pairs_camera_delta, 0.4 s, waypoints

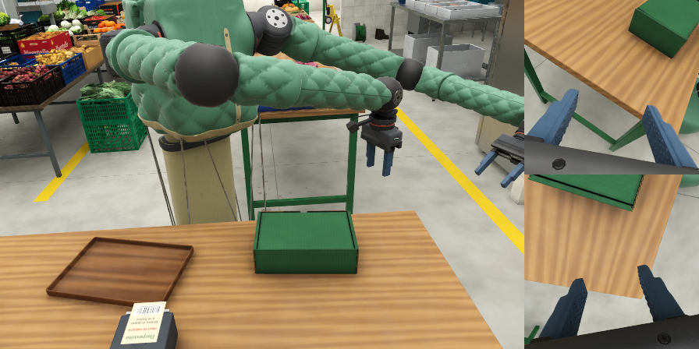R 323 -21 1116, 6 88 48, -43 -41 80, 55. L 629 5 1097, -68 73 2, -42 -42 80, 70. Base. Camera 778, -6 -88 -48

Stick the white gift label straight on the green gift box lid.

R: position x=+4 y=+2 z=+0 rotation rx=+0.1 ry=-0.1 rz=+0.1 | L: position x=+4 y=+4 z=+0 rotation rx=+0.1 ry=-0.1 rz=+0.1 | base forward=-17 left=-5 turn_left=-0.5
